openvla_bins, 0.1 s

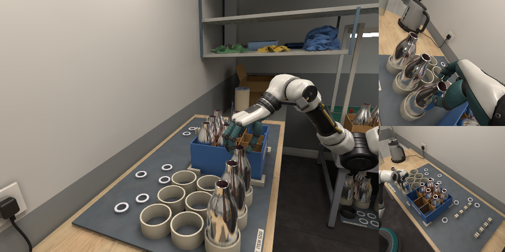R 149 67 669, -19 94 28, -94 -9 -34, 45, tips 15 17 124, 24 77 126, 7 77 126, -10 40 66, -21 39 59. Base. Camera 1409, -5 -93 -36

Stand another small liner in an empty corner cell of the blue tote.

128 128 128 128 128 128 92 128 128 128 128 128 128 128 128 128 128 128 128 128 128 128 128 128 128
